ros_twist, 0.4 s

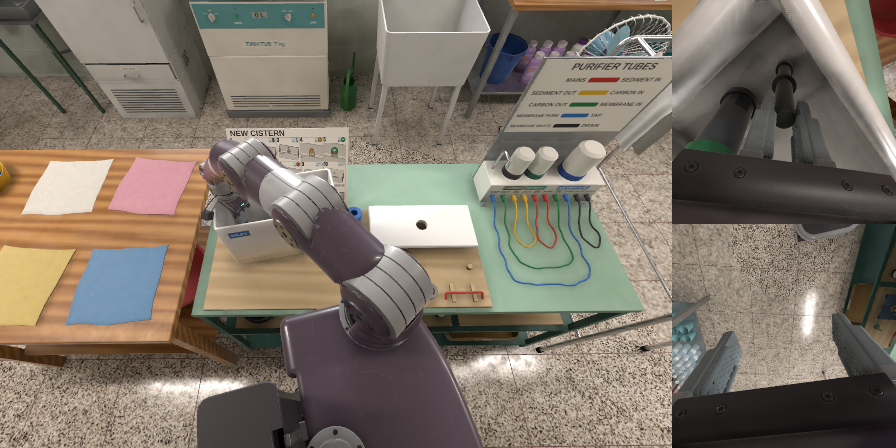R 292 -306 487, 0 0 -100, 0 100 0, 94. L -208 641 192, 1 0 -100, -61 79 0, 21. Base. Head 76 60. Camera -46 68 1032, 12 49 -86, 97 -24 0

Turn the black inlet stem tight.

right_twist: {linear: {x: 0.000, y: 0.000, z: 0.000}, angular: {x: 0.00, y: 0.00, z: 0.00}}
right_gripper: {position: 0.094}
left_twist: {linear: {x: 0.000, y: 0.000, z: 0.000}, angular: {x: 0.00, y: 0.01, z: -0.74}}
left_gripper: {position: 0.000}
cmd_vel: {linear: {x: 0.000, y: 0.000}, angular: {z: 0.000}}
head: {pan: 0.00, tilt: 0.00}
